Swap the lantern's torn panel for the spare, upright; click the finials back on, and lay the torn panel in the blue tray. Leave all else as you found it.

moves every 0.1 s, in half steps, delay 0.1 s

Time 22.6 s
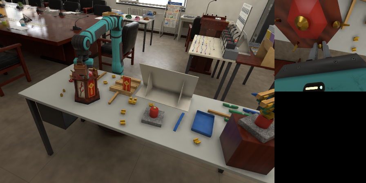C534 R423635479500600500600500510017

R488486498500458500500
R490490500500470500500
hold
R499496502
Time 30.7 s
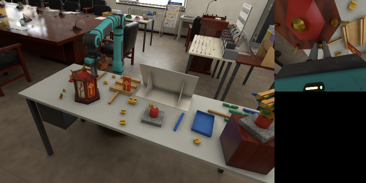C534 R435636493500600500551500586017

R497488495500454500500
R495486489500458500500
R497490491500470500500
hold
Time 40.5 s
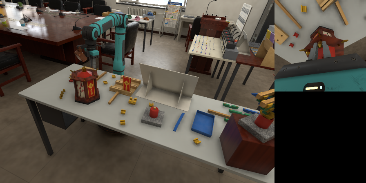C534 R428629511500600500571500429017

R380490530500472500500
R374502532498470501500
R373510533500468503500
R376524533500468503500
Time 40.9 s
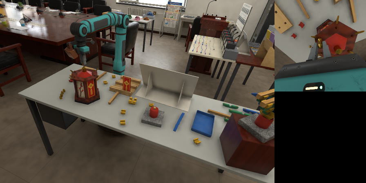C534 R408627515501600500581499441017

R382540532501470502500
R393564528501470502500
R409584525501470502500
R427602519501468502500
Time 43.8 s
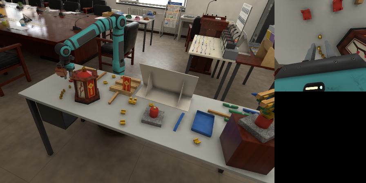C534 R375662523500600500600500491032

R529366493500510500500
R547372491500510500500
R565384488500508498500
R590408481500508498500
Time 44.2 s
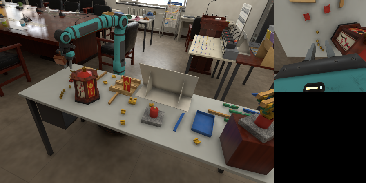C534 R381639522499600500599500485032

R610434477500508498500
R622458476500508500500
R622474476500508500500
R602488481500508500500
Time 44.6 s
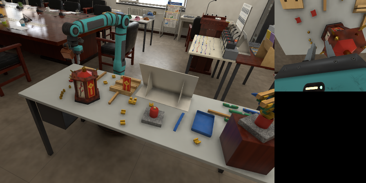C534 R399628518499600500598500481032

R574496485
R541500491
hold
R506498501500500498500
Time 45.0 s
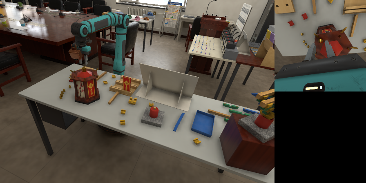C534 R411627515499600500598501478032

hold
R500498502
hold
hold
R500520502
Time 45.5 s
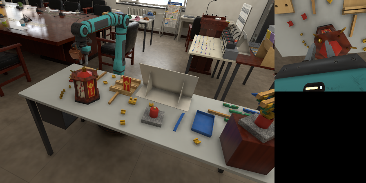C534 R412627515500600500598500478032

R500540502
R500552502
R502544502
R502526502
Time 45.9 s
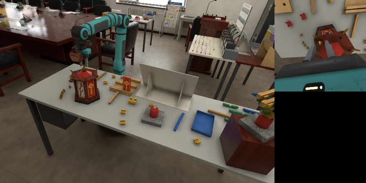C534 R411633515500600500598500478032

hold
hold
hold
R500498502500500500468
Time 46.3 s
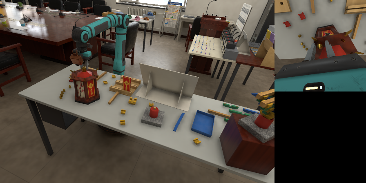C534 R412636515500600500598500478032

hold
hold
hold
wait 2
R496498501500486500500
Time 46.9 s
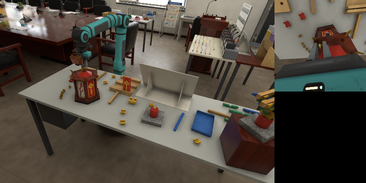C534 R412636515500600500598500478017

R494498499500470500500
R489496498500458500500
R490494498500454500500
R494490501498454500500
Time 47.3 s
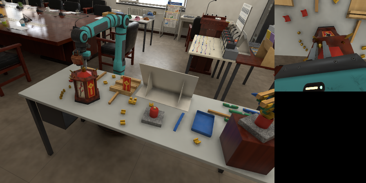C534 R410636515500600500600500495017

R500488502500454500500
R508488504500454500500
R513486506500456500500
R511490504500470500500
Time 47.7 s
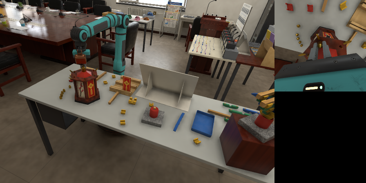C534 R410635514500600500597500523017

hold
hold
R501498503
hold
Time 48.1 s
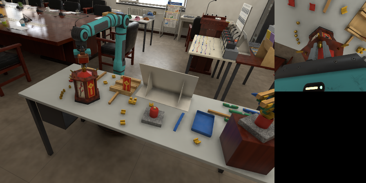C534 R411634515500600500594500533017

hold
hold
R499484502
R491472501500502500500
R461472502500506500500
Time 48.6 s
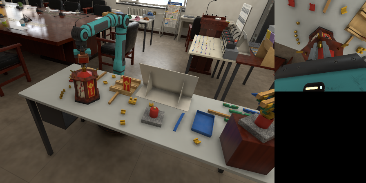C534 R411633515500600500595500533017

R429486503500510500500
R395504505500516500500
R377518506499518502500
R369536506499520502500
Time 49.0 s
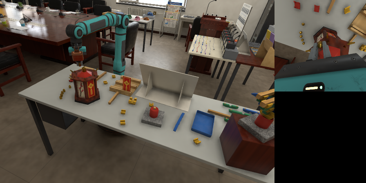C534 R401630515501600500596499528017

R375556505500520502500
R392580505500520502500
R412602504500520502500
R437620504502520502500
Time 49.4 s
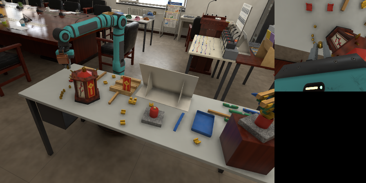C534 R379639516501600500599499515017

R455630502502520502500
R474636502500520502500
R484634503500520502500
R494622504498516502500
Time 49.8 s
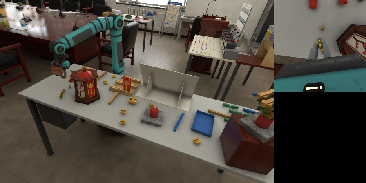C534 R370662516501600500600499503017

R498606502500510502500
R502574502
R502548502500502500500
R502522502
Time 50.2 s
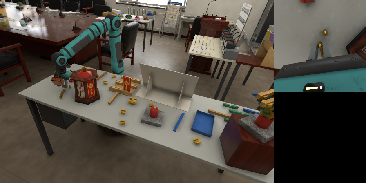C534 R368682516500600500600500496017

hold
hold
R502500502500500500515
hold
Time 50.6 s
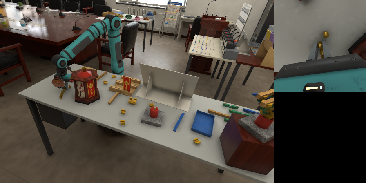C534 R368684516500600500600500495017

hold
hold
R502492502
R502468502
